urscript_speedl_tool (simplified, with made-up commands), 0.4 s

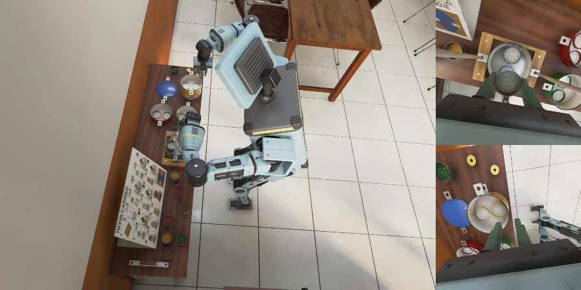R 43 1409 1240, 0 100 0, 100 0 4, 28. L -55 1452 802, -25 97 -1, -1 1 100, 51. Base. Camera 1586, 9 88 47, 100 -10 0

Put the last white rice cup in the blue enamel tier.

right: speedl(in_tool([0.000, 0.000, 0.000, 0.00, 0.00, 0.00]), a=5)
right: rq_move(191)
left: speedl(in_tool([-0.018, 0.004, 0.067, -0.02, 0.00, 0.11]), a=5)
left: rq_move(147)
set_base([0.000, 0.000, 0.000])
